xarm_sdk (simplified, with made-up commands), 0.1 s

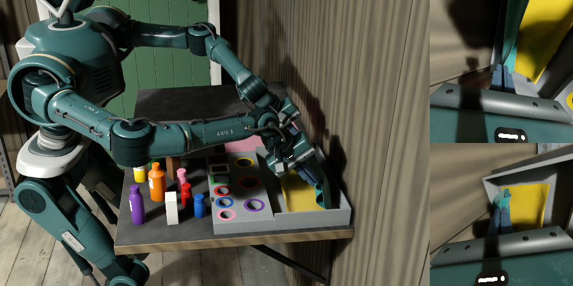R 693 -204 916, 59 14 -79, -77 -16 -61, 2. L 657 -19 918, 60 13 -79, -77 -17 -61, 3. Base. Camera 629 -1235 1608, -15 85 -50, 99 15 -3
right.set_servo_cartesian([693.0, -203.7, 915.9, -142.3, 0.7, -77.6])
right.set_gripper_position(19)
left.set_servo_cartesian([657.3, -18.8, 917.6, -142.3, -0.1, -77.3])
left.set_gripper_position(20)
base.move(0.0, 0.0, 0.0)

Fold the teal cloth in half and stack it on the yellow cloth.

right.set_servo_cartesian([684.1, -206.2, 906.0, -143.6, 0.7, -77.7])
right.set_gripper_position(37)
left.set_servo_cartesian([648.1, -20.8, 907.2, -143.5, -0.2, -77.3])
left.set_gripper_position(40)
base.move(0.0, 0.1, 0.0)
